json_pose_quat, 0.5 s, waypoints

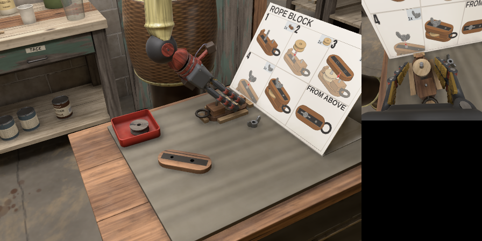R 488 113 63, -10 70 -70, 99 14 1, 77. Camera 1369 -144 621, -81 9 -57, 16 99 -7
{"arm": {"position": [0.488, 0.113, 0.063], "rotation": [0.289, -0.604, -0.698, -0.254], "gripper": 0.077}}

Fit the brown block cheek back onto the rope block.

{"arm": {"position": [0.522, 0.084, 0.109], "rotation": [0.274, -0.638, -0.668, -0.268]}}
